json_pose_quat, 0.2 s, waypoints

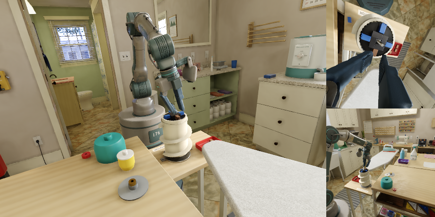R 518 -147 250, 6 25 -97, 28 93 26, 21. Camera 947 -611 481, -71 62 -34, 68 73 -9
{"arm": {"position": [0.518, -0.147, 0.250], "rotation": [0.013, 0.143, 0.981, 0.129], "gripper": 0.021}}

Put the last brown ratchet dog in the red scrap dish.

{"arm": {"position": [0.521, -0.147, 0.240], "rotation": [0.016, 0.143, 0.981, 0.129]}}
